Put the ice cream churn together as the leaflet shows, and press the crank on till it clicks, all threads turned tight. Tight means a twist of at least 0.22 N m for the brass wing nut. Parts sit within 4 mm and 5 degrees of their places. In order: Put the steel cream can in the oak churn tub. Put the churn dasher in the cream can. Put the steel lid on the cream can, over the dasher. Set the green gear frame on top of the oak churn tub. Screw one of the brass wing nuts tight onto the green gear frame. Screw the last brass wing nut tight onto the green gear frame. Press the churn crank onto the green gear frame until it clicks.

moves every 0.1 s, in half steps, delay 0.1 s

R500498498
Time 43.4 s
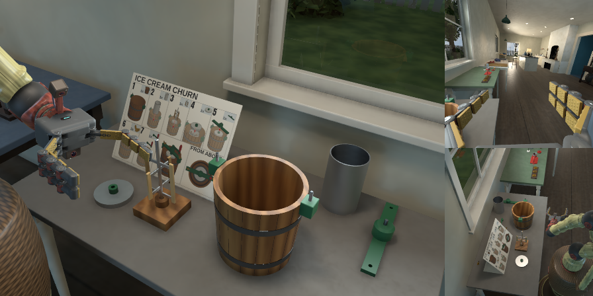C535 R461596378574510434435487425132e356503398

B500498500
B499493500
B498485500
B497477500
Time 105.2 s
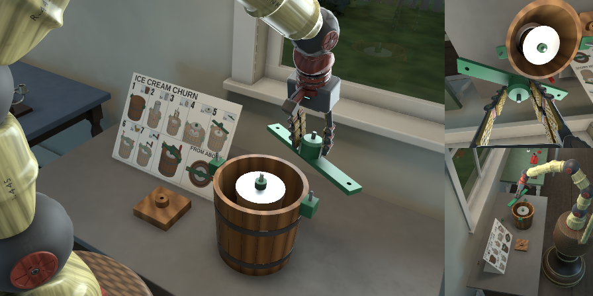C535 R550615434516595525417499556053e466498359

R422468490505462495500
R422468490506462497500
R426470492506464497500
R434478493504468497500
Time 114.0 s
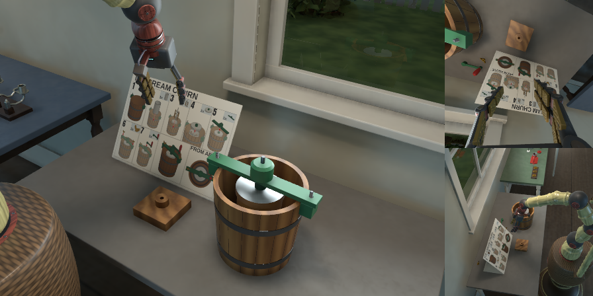C535 R467613481507593535402501519074e392496399

R495450539496486497500
R490478576489474493500
R490502602485466492500
R490514608487464492500
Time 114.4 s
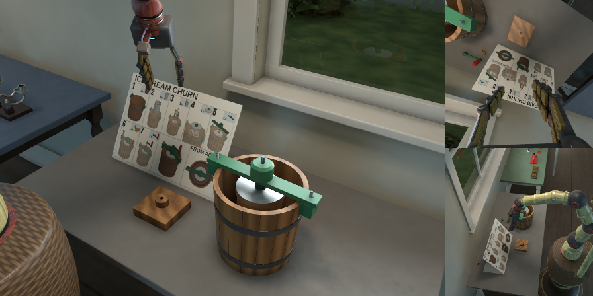C535 R466606492506595531400505507066e393495402

R488516605489464493500
R487514601489464493500
R487514601489462493500
R488516603489462493500
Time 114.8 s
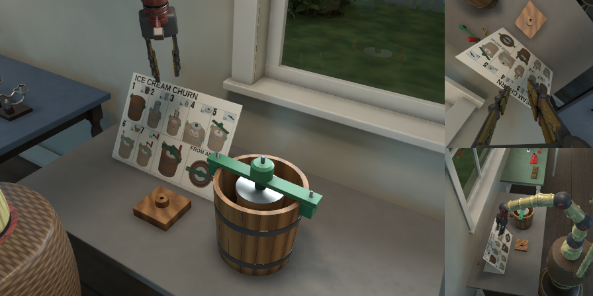C535 R464610517504598521403509476042e404501424

R488518605489462495500
R488516605489464495500
R490516604490464497500
R490516602490462497500
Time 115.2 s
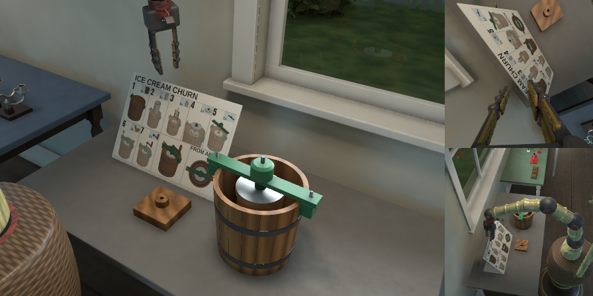C535 R461615540502599512414508450042e411511444

R490516602490462497500
R490518602490462499500
R489528600492464499500
R492544594492466499500
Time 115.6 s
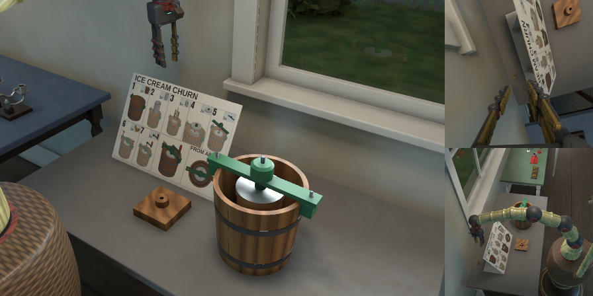C535 R459618560501600504429503430042e414523461

R493568572494474501500e520620586
R496592545498482500500
R499606520500490500500
R499606508
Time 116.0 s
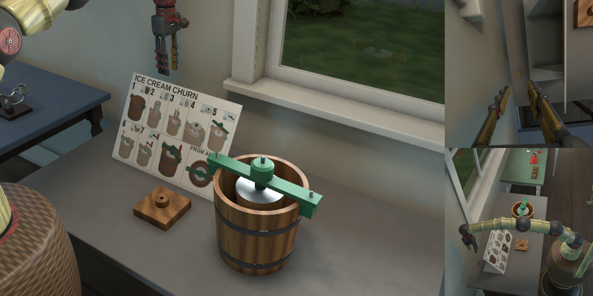C535 R458635574500600499442499418042e417544477

R500612500
R502612498502500500500
R501606496
R501594496
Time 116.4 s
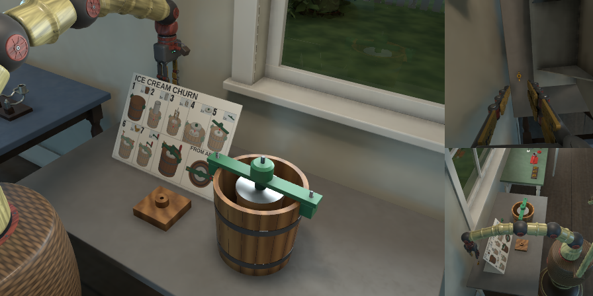C535 R457659575500600499443499418042e418556482

R499576496
R499558496
R499546496
R501540496
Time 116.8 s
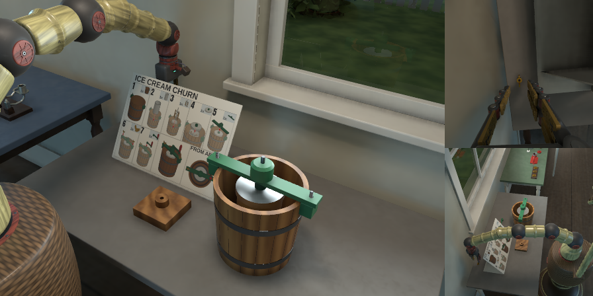C535 R457675575500600499443499418042e419565484

R501524496
hold
hold
hold
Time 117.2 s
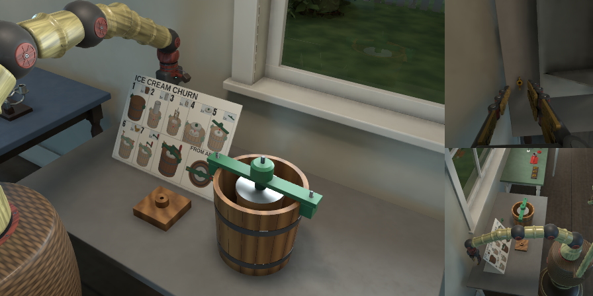C535 R457680575500600499443499418042e420569485

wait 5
R501496496
hold
hold
hold
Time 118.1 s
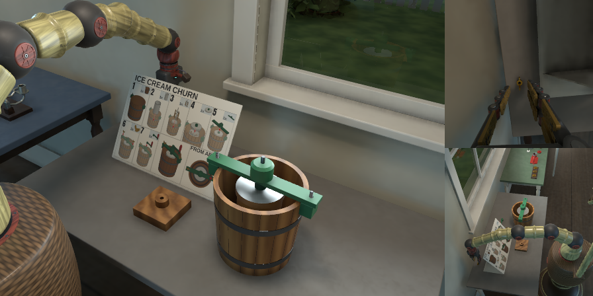C535 R458680575500600499443500418042e420568485

R499516496500500500496
R499538494
R499550494
R499542496
R499530496
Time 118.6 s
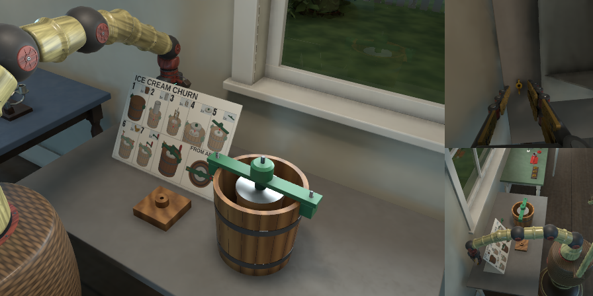C535 R457687574500600499443499418042e420573486

R499524496
R499512496
R499504496
hold
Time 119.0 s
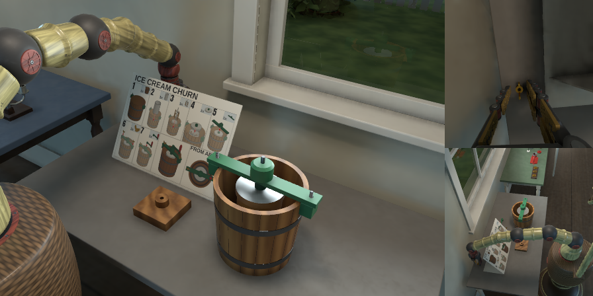C535 R457693574500600499443499418038e421577487

R499496496500500502462
hold
Re500528500
hold
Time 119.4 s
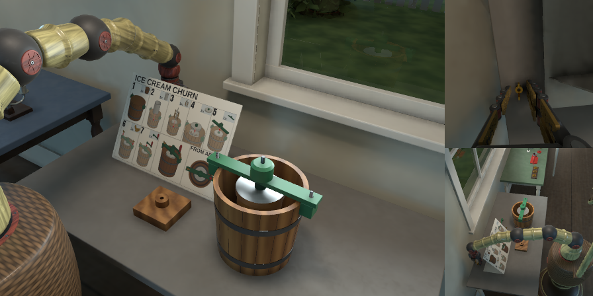C535 R457693574499600499443499418036e421577487

hold
hold
hold
hold
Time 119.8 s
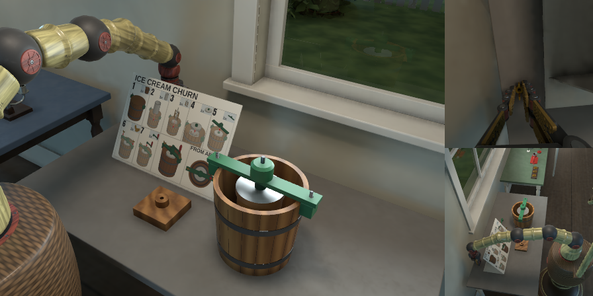C535 R457693574499600499443499418016e421578486

hold
hold
hold
hold
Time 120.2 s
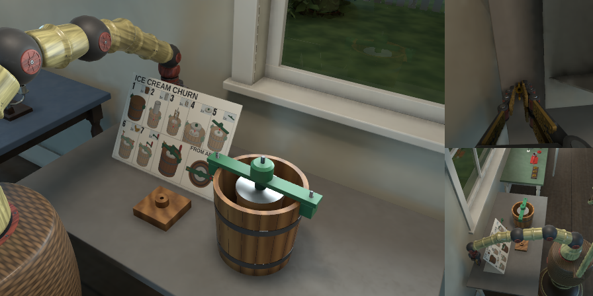C535 R457693574499600499443499418015e421578486

R501470496
R501440496
R501404496502500500500
R501390490502500500500
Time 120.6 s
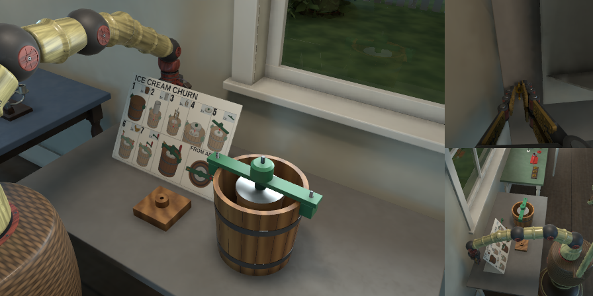C535 R458685574500600500443499418015e420573485

R503382490
R505384489500500500500
R505386489500498500500
R504384485502498498500
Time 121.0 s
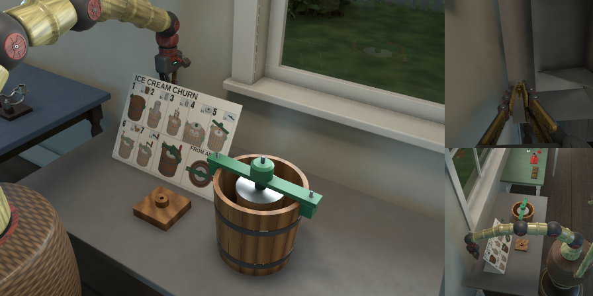C535 R458662573500600501443501418015e419557481

R505384479504500497500
R508384473506500497500
R513390462508498497500
R518396451509498495500
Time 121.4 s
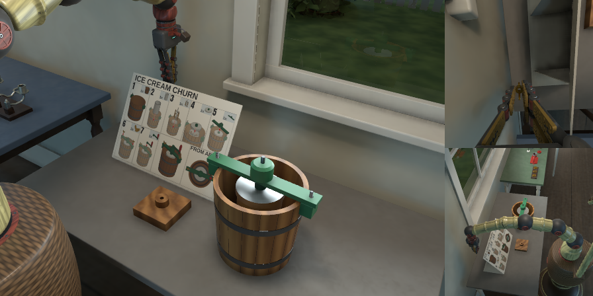C535 R460638569502600505444506418015e417541473

R524408436513496492500
R530422421515496490500
R532446407516496486500
R537462398518496483500
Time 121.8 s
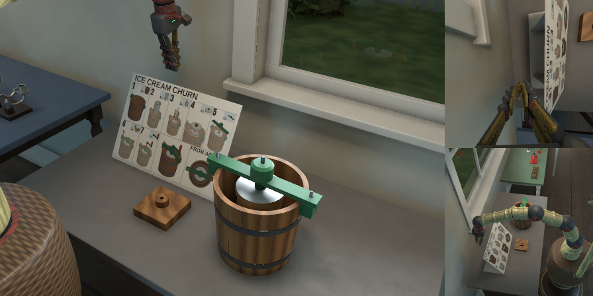C535 R465621555509598516447518417015e414522457

R536476394514496486500
R538480394510496487500
R538486394507496489500
R538486394503496490500
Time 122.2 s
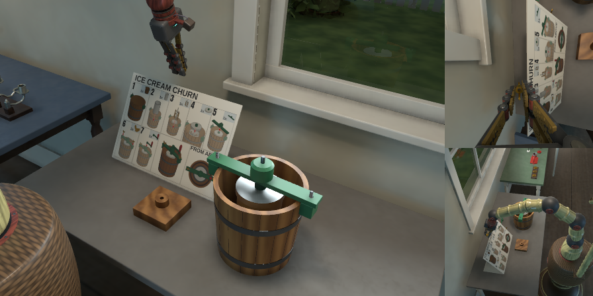C535 R473616533518595527452532419015e408508436

R538484392497496492500
R538482392493496495500
R536482392492496497500
R536484392492496497500
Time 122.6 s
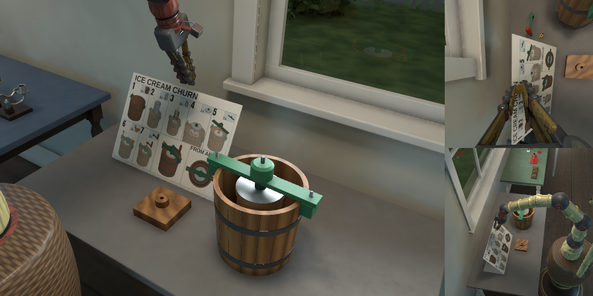C535 R481613511522594527456534417015e405502421

R536484392490496499500
R536484390486496502500
R536484392485496508500
R536486392483496512500
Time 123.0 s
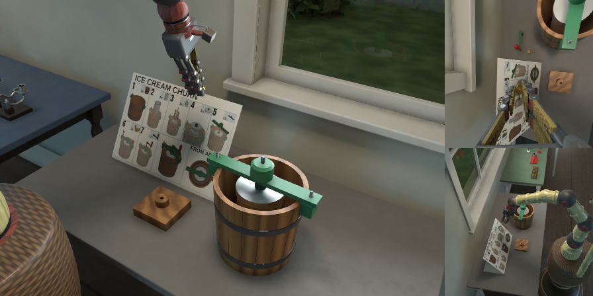C535 R489610486520596520459527413015e404498410

R538484392480496515500
R536484392480496517500
R534484393480496519500
R533486397480496519500
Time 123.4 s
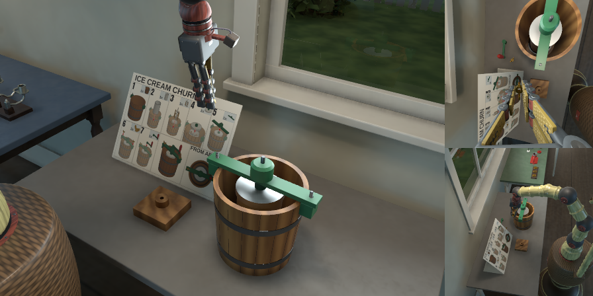C535 R497608464507599509460511409015e409498407

R527490416484496514500
R518500439487496510500
R510514466491498505500
R502526488
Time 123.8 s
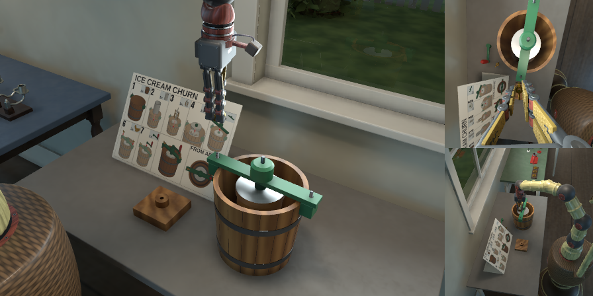C535 R501608450500600501462500408015e414499406

R498520498
hold
hold
hold
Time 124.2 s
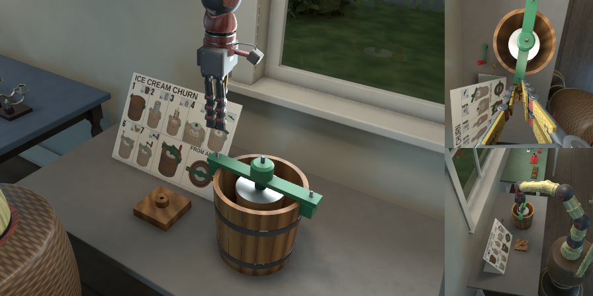C535 R502612450499600499462499408015e416500407

hold
R498498500
R496498503
R494498503
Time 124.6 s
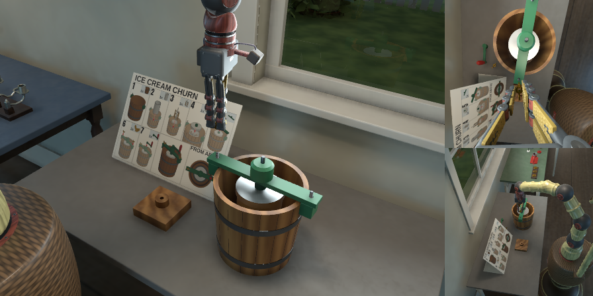C535 R502612450499600499462499408015e416500407

hold
hold
hold
hold
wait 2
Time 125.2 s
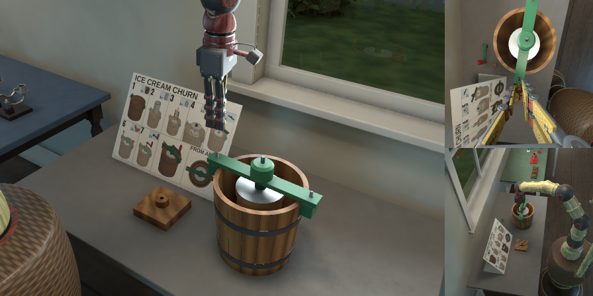C535 R501612450499600499462499408015e416500407

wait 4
Re498512498
R496494499
hold
hold
hold
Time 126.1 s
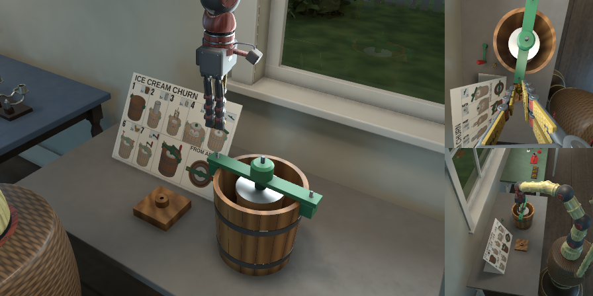C535 R501612450499600499462499408015e415500407

R500514498
R500534498502500500500
R499552496
R500558498
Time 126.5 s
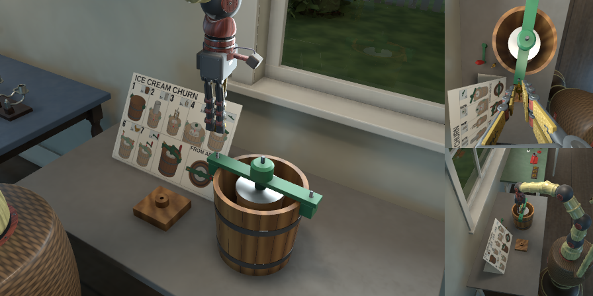C535 R502617450499600500462499408015e418502408

R498552498
R496536499
R496516499
Re500510500
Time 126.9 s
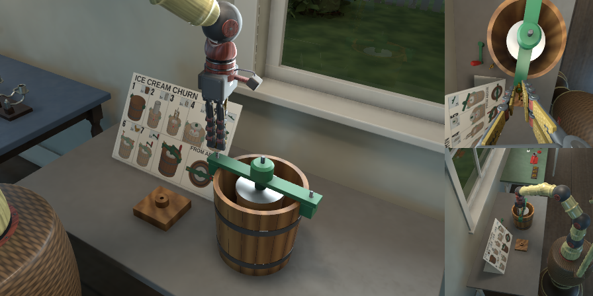C535 R502626450499600500462499408015e421504409

hold
hold
R498506500
R498514500502500500500
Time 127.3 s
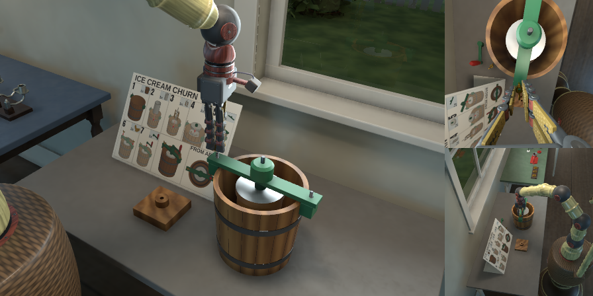C535 R502627450499600500462500408015e421505409

R498518500
R498512498
R498506498
hold
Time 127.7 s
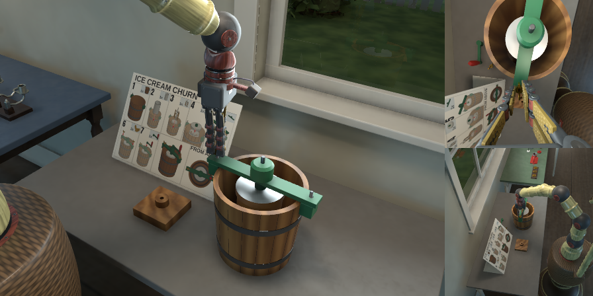C535 R502631450499600501462500408015e422506409

hold
hold
R496496499500544500500
R498496498500590500500
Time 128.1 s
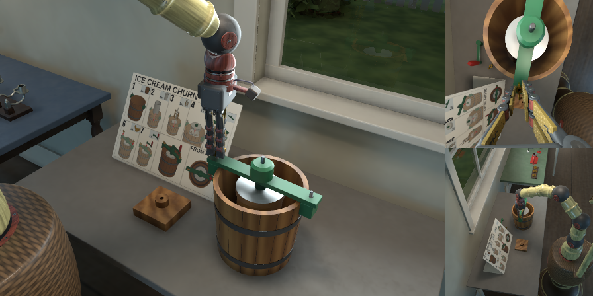C535 R502631450499600501459500409015e422506409

R498498498498610500500
R496496499498610500500
R496496499500610502500
R496496499500610502500
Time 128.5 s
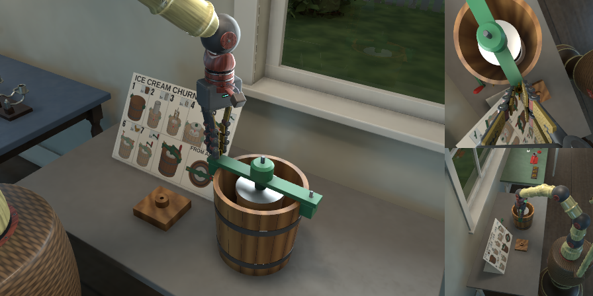C535 R502631450499600500411500455015e422506410

R496498497500610500500
R496498499500610500500
R496496499500612500500
R496496499500612502500
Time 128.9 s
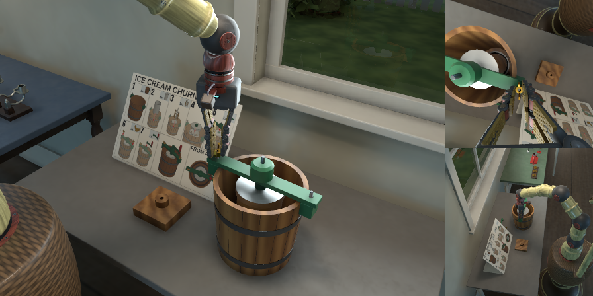C535 R502631449500600501405499532015e422506409

R496496499500612502500
R496496501500610502500
R496496501498610502500
R496498501498610500500
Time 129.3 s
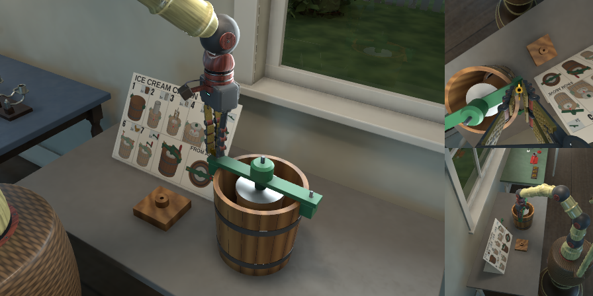C535 R501631449499600501458499591015e422506409

R496498501500612500500
R496496501500612500500
R496494503500612500500
R496494503500610500500
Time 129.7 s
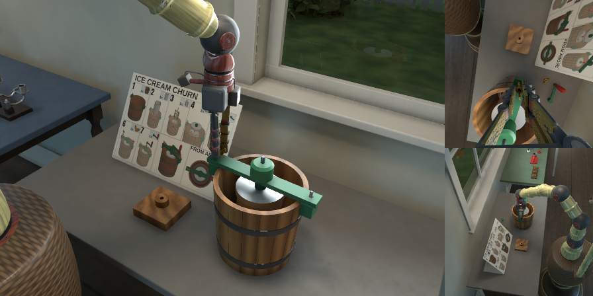C535 R501632449499600500537500593015e422506410

R496494503500610500500
R496494503500612500500
R496494503500612500500
R498494502500612500500
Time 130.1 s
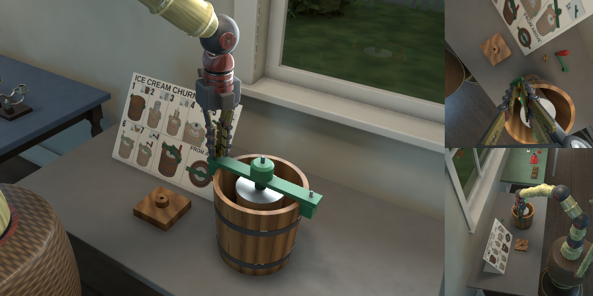C535 R501632450499600500596501529015e422505410

R498494502500612502500
R498494502500612500500
R498494502500610500500
R498494502502604500535
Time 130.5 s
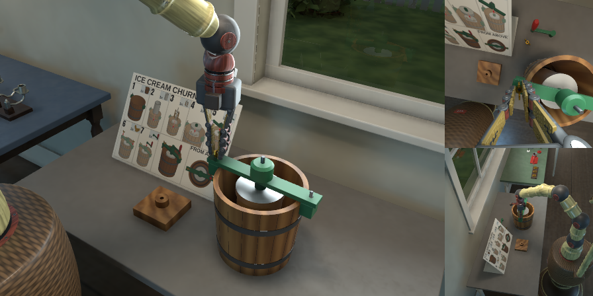C535 R501632450499600500591501459015e423506410

R498494500502568500500
Re500516500
R498494500500504500500
hold
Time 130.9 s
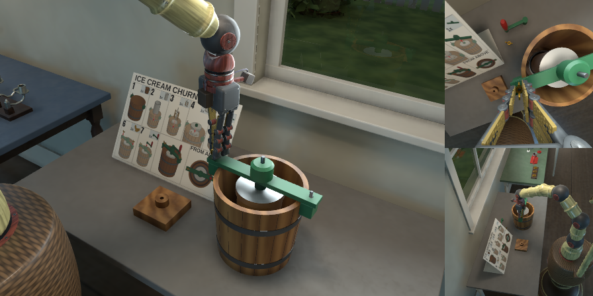C535 R501632450499600500561501421020e422506410

hold
hold
hold
hold
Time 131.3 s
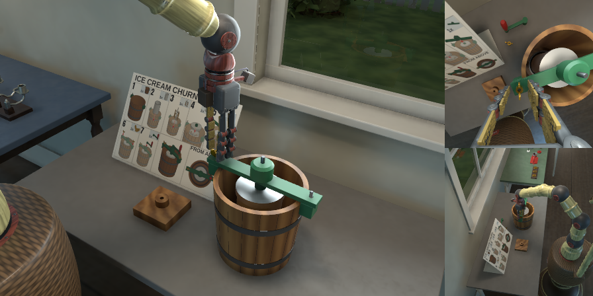C535 R502632450499600500561501421050e422506410

hold
R498496500500492500500
R498496498500454500500
R496496499502412498500
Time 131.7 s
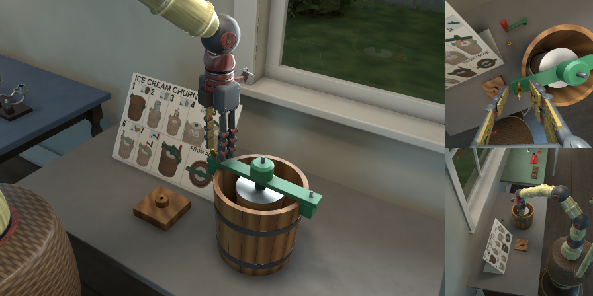C535 R502632450499600500562501422050e422506410

R496498499502390498500
R496496499500384500500
R498496498500384500500
R500496498500384498500
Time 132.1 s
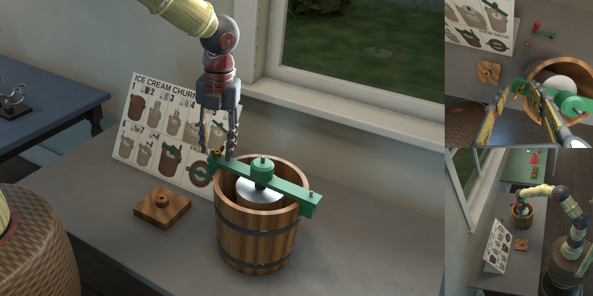C535 R501632450499600500600501493050e422506410

R498496498502386498500
R496496499500386500500
R496496499500384500500
R498496500500384500500
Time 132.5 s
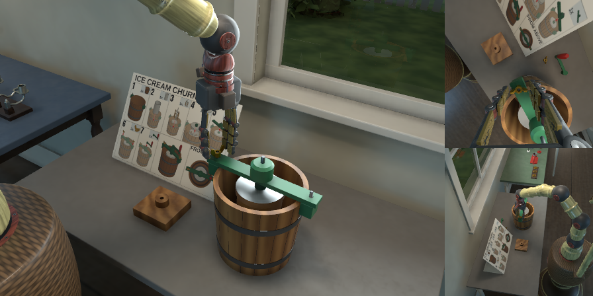C535 R501632450499600500579500561050e422506410

R498496500502386498500
R498496498502386498500
R498496498500384498500
R498496498500384500500
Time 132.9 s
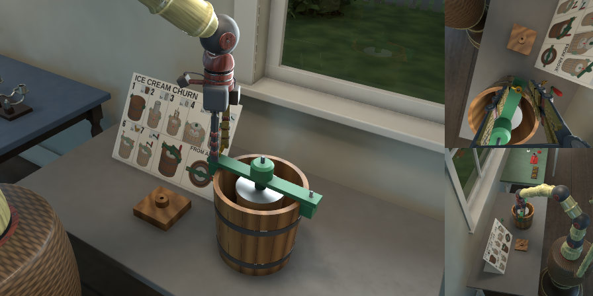C535 R501632450500600501508499600050e422506410

R498498500500384500500
R498498498500386498500
R496496499500386498500
R496496499500384500500
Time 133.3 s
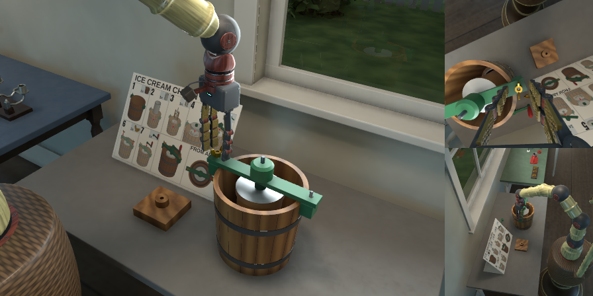C535 R502632450499600501431499572050e422506410

R498496500500384500500
R498498500502386498500
R498496498502386498500
R496496497500384498500
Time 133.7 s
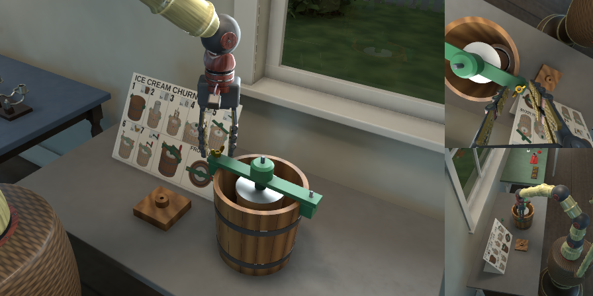C535 R502632450499600501400499497050e423505410

R496496499500384500500
R496498501500384500500
R498498500500386498500
R498496500502386498486
